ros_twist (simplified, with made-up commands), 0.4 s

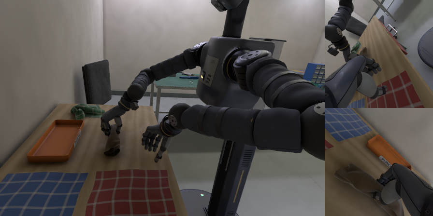R 519 -5 842, 0 0 -100, 99 10 0, 13, tips 14 22 125, 21 50 126, 4 51 128, -12 55 121, -28 49 109. L 351 197 883, 26 0 -97, -7 100 -1, 44, tips 15 -17 124, 21 -76 125, 4 -76 125, -13 -76 122, -28 -79 109. Base. Camera 460 771 1279, -19 -91 -36, -98 17 9

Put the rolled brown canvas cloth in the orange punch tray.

right_twist: {linear: {x: 0.004, y: -0.002, z: 0.035}, angular: {x: 0.00, y: 0.00, z: -0.02}}
right_gripper: {position: 0.000}
right_thumb: {thumb_x: 0.000, thumb_y: 0.000, thumb_z: 0.000}
right_index: {index_x: 0.000, index_y: 0.000, index_z: 0.000}
right_middle: {middle_x: 0.000, middle_y: 0.000, middle_z: 0.000}
right_ring: {ring_x: 0.000, ring_y: -0.003, ring_z: 0.000}
right_little: {little_x: 0.000, little_y: 0.000, little_z: 0.000}
left_twist: {linear: {x: 0.000, y: 0.000, z: 0.000}, angular: {x: 0.00, y: 0.00, z: 0.00}}
left_gripper: {position: 0.044}
left_thumb: {thumb_x: 0.000, thumb_y: 0.000, thumb_z: 0.000}
left_index: {index_x: 0.000, index_y: 0.000, index_z: 0.000}
left_middle: {middle_x: 0.000, middle_y: 0.000, middle_z: 0.000}
left_ring: {ring_x: 0.000, ring_y: 0.000, ring_z: 0.000}
left_little: {little_x: 0.000, little_y: 0.000, little_z: 0.000}
cmd_vel: {linear: {x: 0.000, y: 0.000}, angular: {z: 0.000}}
